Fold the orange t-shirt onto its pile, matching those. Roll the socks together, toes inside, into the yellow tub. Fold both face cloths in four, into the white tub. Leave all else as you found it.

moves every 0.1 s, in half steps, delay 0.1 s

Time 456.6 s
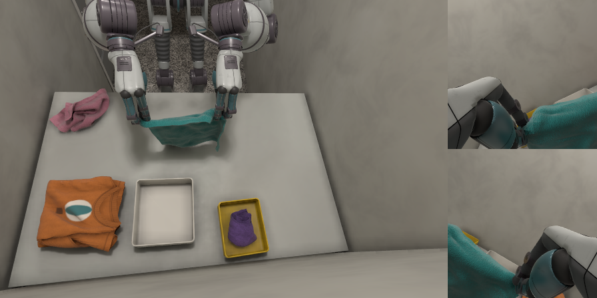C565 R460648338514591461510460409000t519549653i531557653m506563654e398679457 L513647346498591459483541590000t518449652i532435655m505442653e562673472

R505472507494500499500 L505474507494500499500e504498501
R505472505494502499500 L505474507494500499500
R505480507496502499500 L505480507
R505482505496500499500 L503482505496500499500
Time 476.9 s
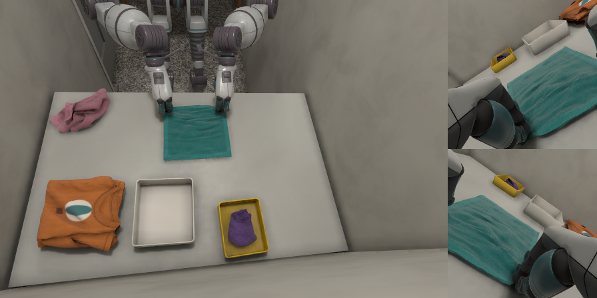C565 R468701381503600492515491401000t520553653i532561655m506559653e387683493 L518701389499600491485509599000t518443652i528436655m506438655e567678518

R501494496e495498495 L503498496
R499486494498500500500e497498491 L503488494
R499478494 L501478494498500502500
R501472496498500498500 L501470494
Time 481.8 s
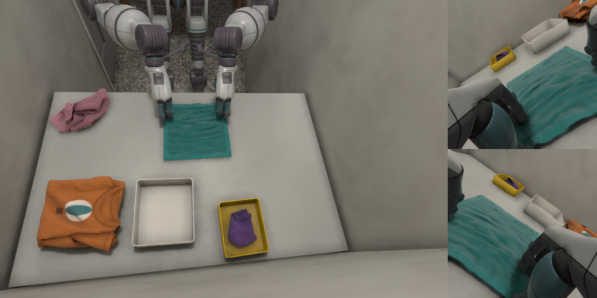C565 R468700381503600493515493401041t522527653i530589655m506589655e387683491 L518701388499600493485507599042t521473654i530411655m506411655e568678516

R500506500
L500506500t501500500
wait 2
R500506498 Lt501501500
R500508498
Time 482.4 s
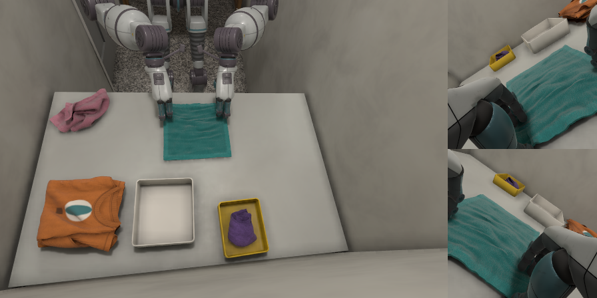C565 R468700381503600493515493401041t521528653i530589655m506589655e387683491 L518701389499600493485506599041t521472653i530411655m506411655e567678516

hold
R500508500500500500500
Rt500499501
Lt501502500
Rt500501501i500498500m500498500 Lt501499500i500502500m500502500
R499508496t500504500i500495500m500494500 Lt500496500i500505500m500505500
R499508494t500505500i500495500 L501504496i500505500m500505500
R499508492t500506500i500495500m500494500 L501504492t500496500i500505500m500506500
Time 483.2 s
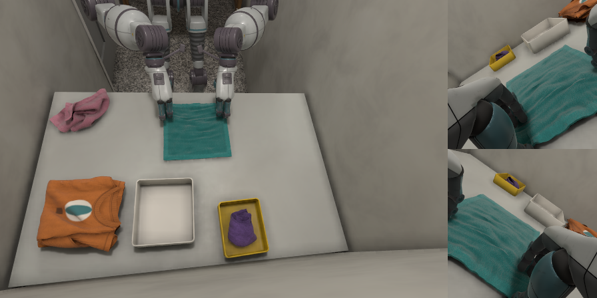C565 R468700381503600494515494401037t521529654i530587655m506586655e387683491 L518701389499600493485506599038t521472653i530414655m506413655e567678516

R501508492t500505500i500495500m500494500 L501504490t500496500i500505500m500505500
R501508492t501505500i500495500m500494500 L501504492t500496500i500505500m500506500
R501508494t501505500i500495500m500494500 L501504494t500496500i500505500m500506500
R501508494t501506500i500495500m500494500 L501504494t500495500i500505500m500506500
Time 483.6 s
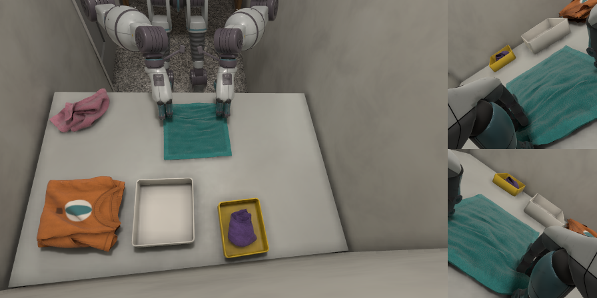C565 R468701380503600494515494401026t521534654i530581655m506579655e388683490 L518701388499600493485507599029t521468653i530419655m506419655e567678516

R501508494t501506500i500494500m500494500 L501504494t500495500i500505500m500506500
R501508492t500506500i500494500m500494500 L501504492t500495500i500506500m500506500
R501508492t500505500i500494500m500494500 Lt500495500i500506500m500506500
R501506494t500505500i500494500m500494500 L501504494t500495500i500506500m500506500
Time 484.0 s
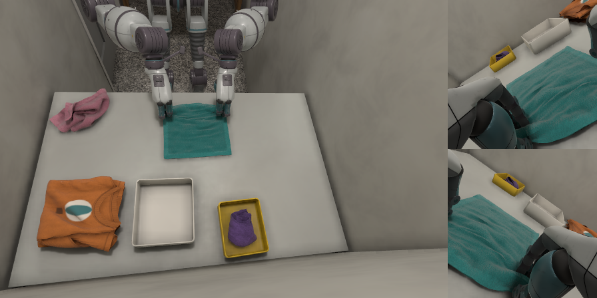C565 R468701379503600494515493401011t521541654i530573655m506571655e388683489 L519701386499600493485507599015t521463653i530427655m506427655e567678515

R501506494t500506500i500494500m500494500 L501504494t500495500i500506500m500506500
R501508494t500506499i500493499m500493499 Lt500494500i500507500m500506500
R501508494t500502499i500493499 L501506496t500493499i500507499m500506499
R501508494t501508498i500495498m500497498 L501506494t500492499i500507498m500506499
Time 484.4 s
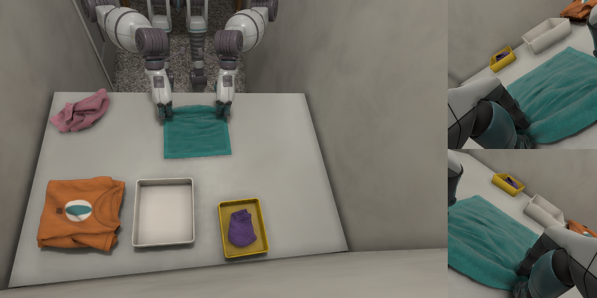C565 R468700378503600493515493401002t521543654i530567655m506565656e388683489 L519701385499600493485507599005t522459654i530433656m506434655e567678514

R501508494t502519495i499489496m501494497 L501506494t500491497i499507497m500503498
Rt503529490i499484493m501492495 Lt501480494i499513495m501506497
Rt504531488i499481492m501490495 Lt502471489i499520492m501509495
Rt504531488 Lt503469488i499521491
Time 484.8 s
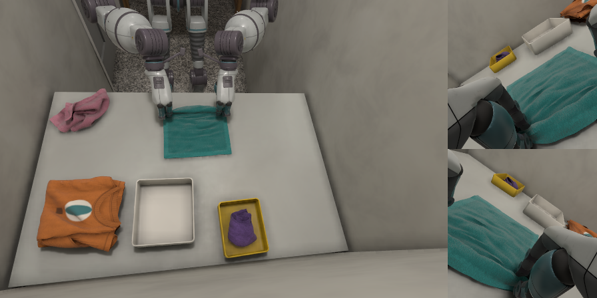C565 R468701377503600493515493401000t521544654i530566655m506563655e389683488 L519701385499600493485507599002t522458654i530435655m506437655e567678513

hold
Li494518492
Lt505471489i500520491
hold
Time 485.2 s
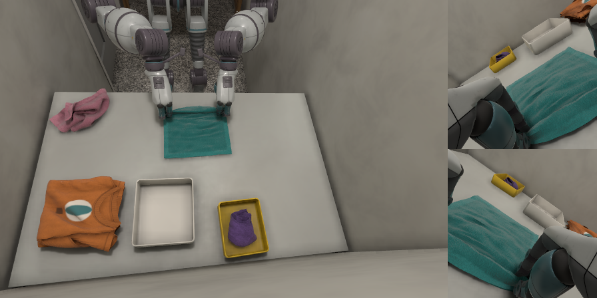C565 R468701377503600493515493401000t521545654i529566655m506563655e389683488 L519701385499600493485507599000t519456653i527436655m506438654e567678513

hold
hold
R500500498 L500498498i494518492
R500494498 L500490498500500500500
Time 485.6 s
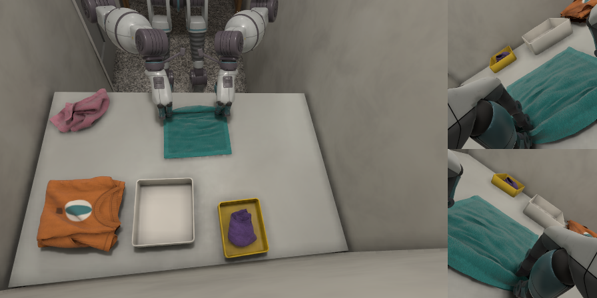C565 R468701377503600493515493401000t521545654i529566655m506563655e389683488 L519701385499600493485507599000t522456653i535438655m506438654e567678513

R498488498e495498493 L498484498
R498482498e493498491 L498482498498500500500
R498478498498500498500 L498480498
R499478496 L500478498500500502500
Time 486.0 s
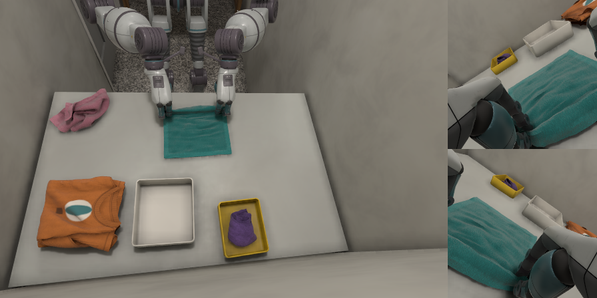C565 R468699377503600493515493401000t521545654i529566655m506563655e388683487 L519699384499600492485507599000t521456653i534438655m506438654e567678512

R499476494 L501474494500500502500
R501474492498500500500 L501474492498500502500
R502472488 L502474488
R502472486 L502472486
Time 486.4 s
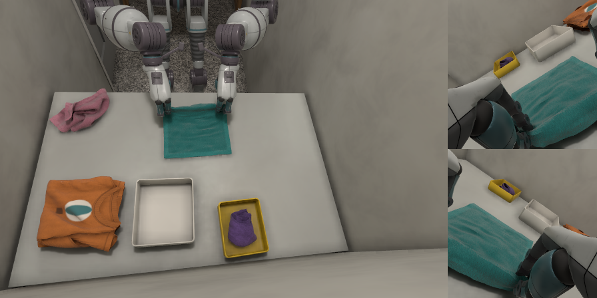C565 R468694375504600492515492401000t521545654i529566655m506563655e389683484 L519694383498600491485508599000t521456653i534438655m506438654e567678510

R503470478498500498500 L503470478498500500500
R504470472 L504470472
R505474466 L507474467
R506478462 L508478463e505496454
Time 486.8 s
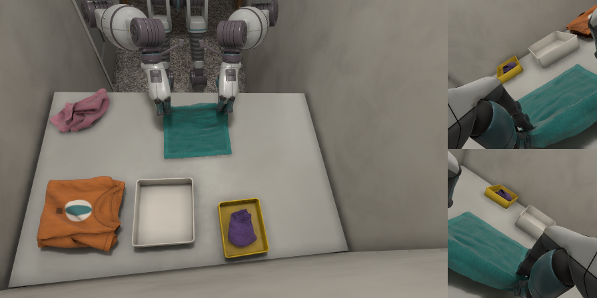C565 R469687371505599491515490402000t521545654i529566655m506563655e391683479 L519687379498599490485510598000t521456653i534438655m506438654e567678505

R506484458502500500500 L506484458502500500500e504494450
R507486456504500501500 L506486458504500501500
R505488456506500501500 L507488456506500501500
R506494458506500501500 L506494458506500501500
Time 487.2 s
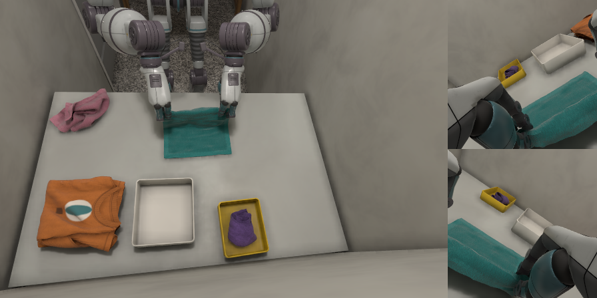C565 R470683364505600492515491402000t521545654i529566655m506563655e394682470 L520683372498600490485509598000t521456653i534438655m506438654e567677495

R506498460508500501500 L506498460508500501500
R506502462510500501500 L506500462510500501500
R503506466512500502500 L505506466512500502500
R503510470512500502500 L504510470512500502500
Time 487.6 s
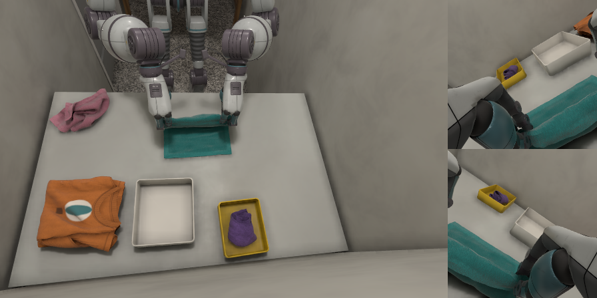C565 R471682355504600498515497401000t521545654i529566655m506563655e399680460 L522682363497600497485503599000t521456654i534438655m506438654e566676484

R504512474510500501500 L504512474510500501500
R503512478508500501500 L504510476508502501500
R503512480508500501500 L503514482508502501500
R503514482508500501500e502492476 L503512482508500501500
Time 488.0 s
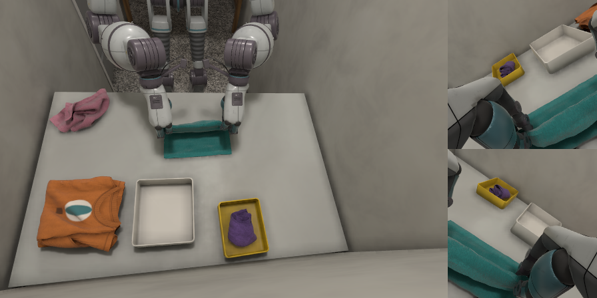C565 R472684350503600505515504401000t521545654i529566655m506563655e402679454 L522684358496600504485496599000t521456654i534438655m506438654e564674477

R502514484506500501500e491490476 L502512484506500501500m501509496
R500512486504500501500e485488478 L502512486506500501500
Re490492484 L501508492
R500502498502500500500 Li495519492
